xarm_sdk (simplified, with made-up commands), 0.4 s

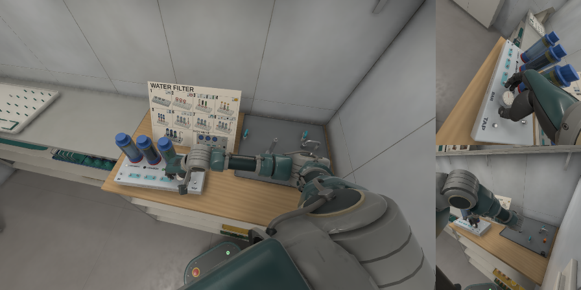R 439 -25 82, 1 -2 -100, 70 71 -1, 49, tips 15 15 125, 24 79 126, 7 79 125, -10 40 64, -21 39 59. Base. Head -27 56. Camera 116 -36 737, 50 -25 -83, -45 -89 0
arm.set_servo_cartesian([438.6, -24.6, 82.0, -179.4, 1.3, 135.5])
arm.set_gripper_position(436)
arm.move_thumb(14.6, 14.6, 124.5)
arm.move_index(24.3, 79.0, 125.6)
arm.move_middle(6.7, 78.7, 125.1)
arm.move_ring(-9.6, 40.0, 63.5)
arm.move_little(-21.1, 39.3, 59.1)
base.move(0.0, 0.0, 0.0)
head.move(-26.9, 55.7)

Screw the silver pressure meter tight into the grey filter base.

arm.set_servo_cartesian([438.9, -27.8, 82.6, -179.6, 0.5, 180.8])
arm.move_thumb(14.8, 14.1, 124.5)
arm.move_index(24.3, 79.2, 125.7)
arm.move_middle(6.7, 78.6, 125.2)
arm.move_ring(-9.6, 40.0, 65.5)
arm.move_little(-20.8, 39.4, 59.3)
base.move(0.1, 0.0, 0.0)
head.move(-26.8, 55.7)
